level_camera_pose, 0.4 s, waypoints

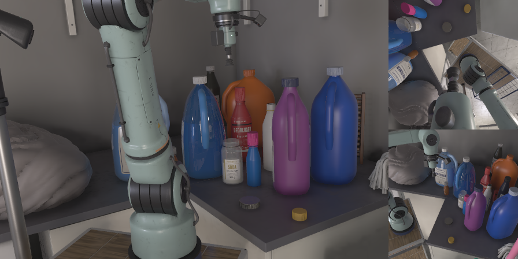R 86 79 1010, 3 100 0, 45 -1 -89, 40. Camera 496, -2 23 97, 100 7 0
R522520502503600500545499411040

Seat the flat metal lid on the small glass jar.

R529549517513599492521490403040
